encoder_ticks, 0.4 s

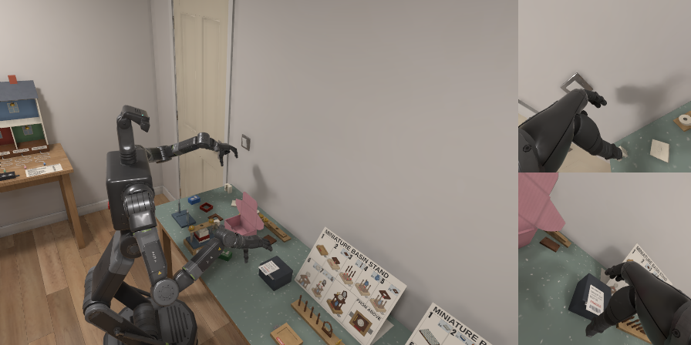R joints 7 40 -8 118 23 -60 16, 484 -299 152, 34 -5 -94, 93 16 33, 96, tips 15 -12 123, 21 106 124, 4 106 125, -13 107 122, -28 104 102. L joints 48 53 -31 113 30 -83 49, 544 332 320, 33 7 -94, -91 -25 -34, 89, tips 15 6 124, 24 -95 126, 6 -100 125, -10 -40 66, -22 -39 60. Torso joints 389. Base. Camera -4 -1302 1167, 37 80 -47, 92 -38 8
2122,2499,1956,3394,2310,1369,2233,96,15,-12,123,21,106,124,4,106,125,-13,107,122,-28,104,102,2597,2650,1691,3337,2384,1102,2611,89,15,6,124,24,-95,126,6,-100,125,-10,-40,66,-22,-39,60,389,0,0,2048

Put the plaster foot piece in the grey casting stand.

2122,2499,1956,3394,2310,1369,2233,96,15,-12,123,21,106,124,4,106,125,-13,107,122,-28,104,102,2535,2636,1643,3212,2469,1288,2426,73,15,-5,125,24,-88,126,6,-91,125,-10,-40,65,-21,-39,59,389,0,0,2048
